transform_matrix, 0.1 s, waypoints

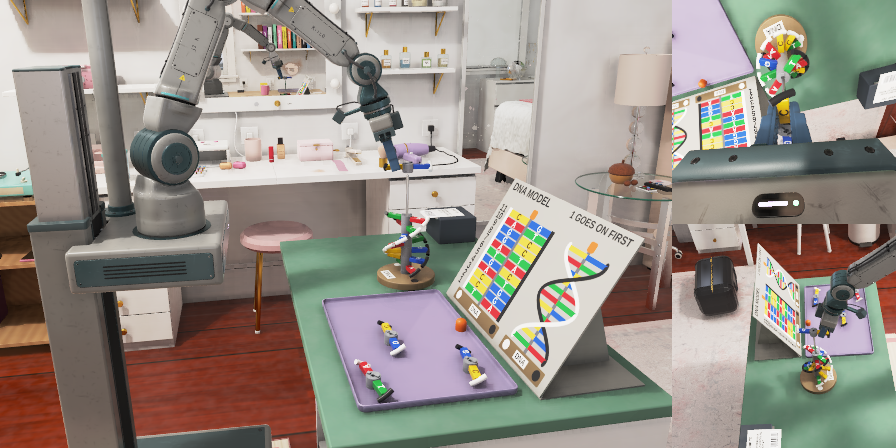R 563 46 1035, 31 -4 -95, 17 99 1, 13. Base. Camera 259 -1268 1319, 12 95 -30, 99 -13 -2
matrix: -0.936 0.167 0.309 0.563 0.162 0.986 -0.043 0.046 -0.312 0.010 -0.950 1.035; gripper: 0.013
base: 0.000 0.000 0.000

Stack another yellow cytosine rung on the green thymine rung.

matrix: -0.935 0.170 0.311 0.563 0.166 0.985 -0.041 0.046 -0.313 0.013 -0.950 1.019; gripper: 0.000
